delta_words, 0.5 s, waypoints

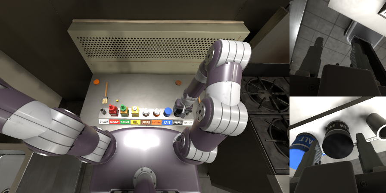R 238 716 297, 0 100 1, 98 0 -18, 62. L -454 606 162, 1 100 0, 97 -1 26, 49. Base. Head 0 60. Camera 1680, 0 87 50, 100 0 0

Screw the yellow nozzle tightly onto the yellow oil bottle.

R right 5 up 18 near 1 tipaway 0 L away 1 tipaway 0 B501500500
